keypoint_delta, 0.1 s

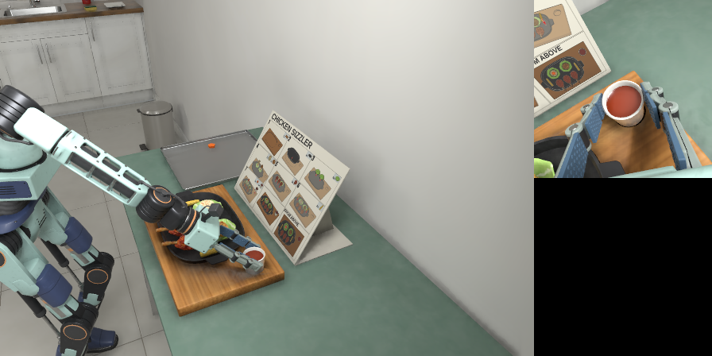R -42 737 808, 78 62 8, 9 0 -100, 55. Base. Camera 807, 0 53 85, 100 1 0

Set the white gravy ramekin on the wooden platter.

R500501500497502516499502485 B500500500
